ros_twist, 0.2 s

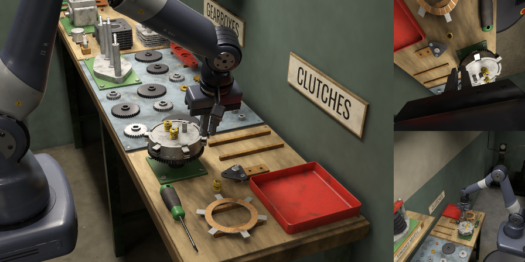R 492 24 133, 1 28 -96, -100 7 1, 10. Base. Camera 83 -880 715, 33 79 -51, 92 -39 0

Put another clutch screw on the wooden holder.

twist: {linear: {x: 0.054, y: -0.066, z: -0.018}, angular: {x: 0.94, y: -0.21, z: -1.03}}
gripper: {position: 0.007}
cmd_vel: {linear: {x: 0.000, y: 0.000}, angular: {z: 0.00}}
